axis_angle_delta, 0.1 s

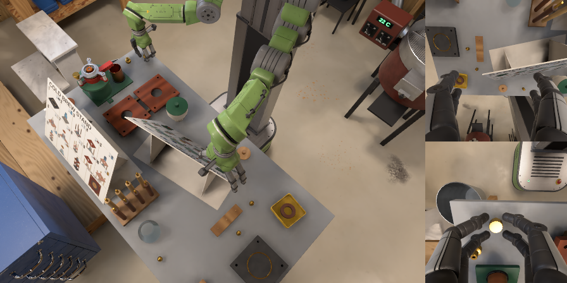R 271 -398 28, 0 0 -100, -5 100 0, 22, tips 19 -19 147, 18 19 146, -18 19 146, -18 -19 146. L 503 331 313, 0 0 -100, 0 -100 0, 126, tips 18 74 147, 18 -74 147, -18 -74 147, -18 74 147. Base. Camera 764 528 1188, -32 -29 -90, -71 70 3

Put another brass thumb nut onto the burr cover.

right position: -0.1 0.0 -0.5; rotation: -0.71 -0.71 -0.05 0.2; gripper: 2.1; thumb: 0.0 0.0 0.0; index: 0.0 0.0 0.0; middle: 0.0 0.0 0.0; ring: 0.0 0.0 0.0
left position: 0.0 0.0 0.0
base: 0.0 0.0 0.0
